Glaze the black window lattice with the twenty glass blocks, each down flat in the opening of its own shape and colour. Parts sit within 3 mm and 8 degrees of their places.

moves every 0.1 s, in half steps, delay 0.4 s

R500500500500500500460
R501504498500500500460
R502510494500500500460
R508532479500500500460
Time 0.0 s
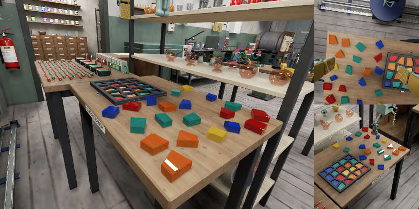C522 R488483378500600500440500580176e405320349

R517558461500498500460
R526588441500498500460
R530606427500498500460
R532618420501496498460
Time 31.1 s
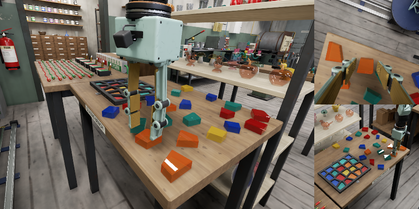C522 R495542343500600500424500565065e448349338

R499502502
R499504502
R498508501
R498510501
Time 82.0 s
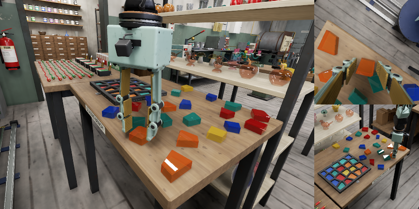C522 R491549346500600500411500545063e451353341

hold
hold
R500498500
hold
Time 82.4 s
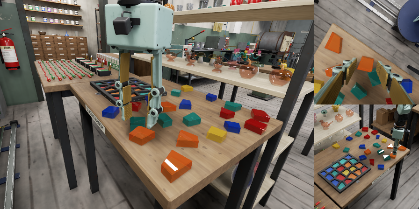C522 R491540346501600500411500545063e445347340

R500500500
R499504502500498500500
R499506502
R499508502
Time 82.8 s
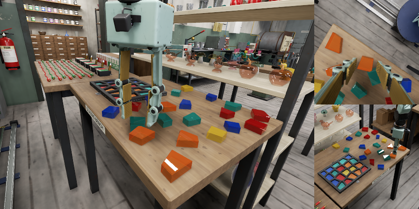C522 R491540346500600500411500545063e445347340

R499510502500498500500
R499512502
R498510499
hold
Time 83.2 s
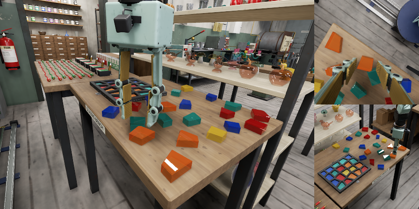C522 R491540347500600500410500544063e446347340

hold
hold
R500516500
R500532500
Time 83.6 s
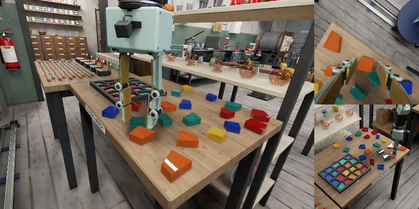C522 R491543347500600500410500543063e447349340

R502538501
R500530500500500500497
R500520500
R500512500
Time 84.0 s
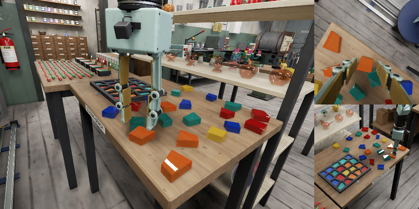C522 R491545347500600500410500543063e449351341

hold
hold
hold
R500500500500500500485
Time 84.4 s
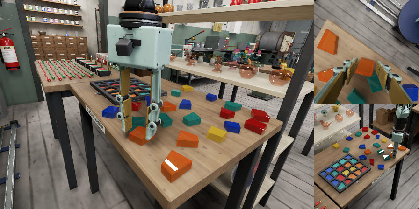C522 R491551347500600500410500543060e453355341

hold
hold
hold
R500504500
hold
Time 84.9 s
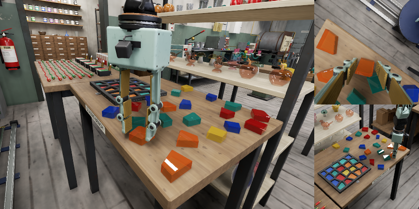C522 R491551347500600500410500543056e453355341

hold
hold
R500500500
hold
hold
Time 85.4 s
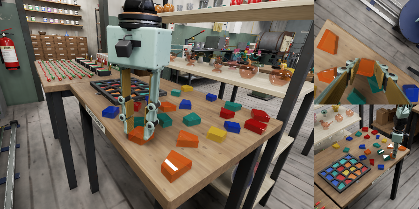C522 R491550347500600500410500543047e453355341

hold
R500500500
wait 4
R500500500500500500517
hold
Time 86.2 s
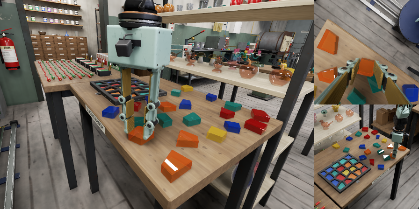C522 R491550347500600500410500543045e452354341

hold
hold
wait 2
R500492500
R500476500
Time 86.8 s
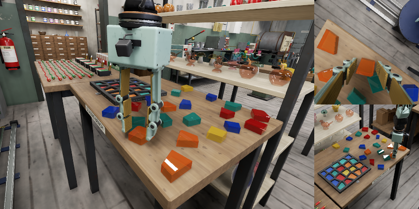C522 R491550347500600500410500543062e452354341

R500458500
R500448500
R500458500
R500478500
hold
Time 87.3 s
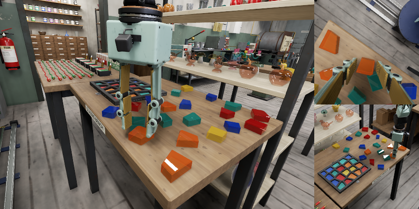C522 R491545347500600500410500543062e449351340

R500502500
hold
R500502500
R500504500500498500500
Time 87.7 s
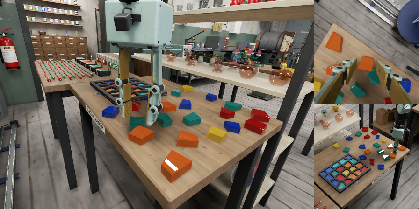C522 R491540347500600500410500543062e445347340

R498506501
R498510501500498500500
R498512501500498500500
R500510500500498500500
R500506500
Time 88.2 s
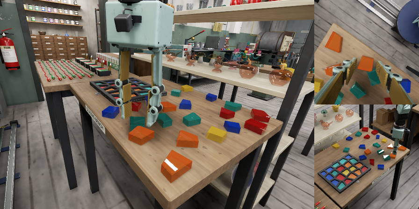C522 R491540347500600500409500542062e445347340

hold
R500502500
hold
hold
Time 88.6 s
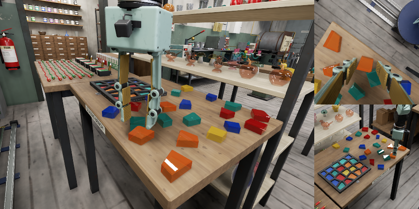C522 R491542347500600500409500541062e447349340

R500516500
R500532500
R500536500
R498528499
R500520500
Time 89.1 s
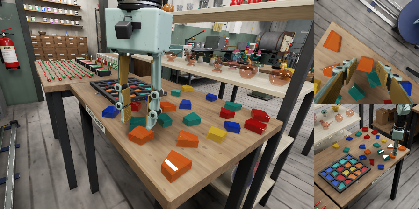C522 R490544347500600500409500541062e448350341

R500512500
R500504500
hold
hold
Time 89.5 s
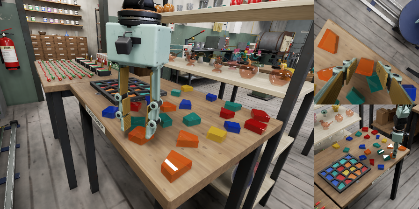C522 R491550347500600500409500541062e452354341

R500500500500500500483
hold
hold
hold
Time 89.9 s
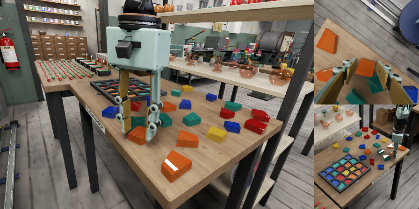C522 R490551347500600500409500541062e453355341

hold
hold
hold
hold
R500500500500500500500
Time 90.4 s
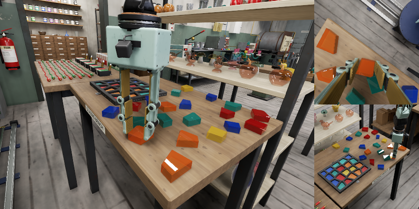C522 R491551347500600500409500541049e453355341

hold
hold
hold
hold
hold
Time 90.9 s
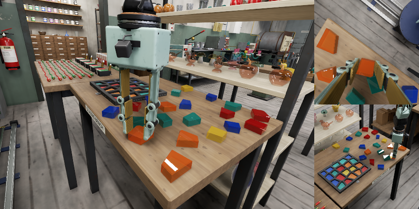C522 R491551347501600500409501542049e452354341

R502504501500500500516
hold
hold
R500502500
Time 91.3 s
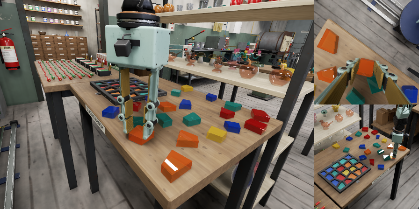C522 R490550347501600500409501542046e452354341

R500498500
R500482500
R500466500
R498450499
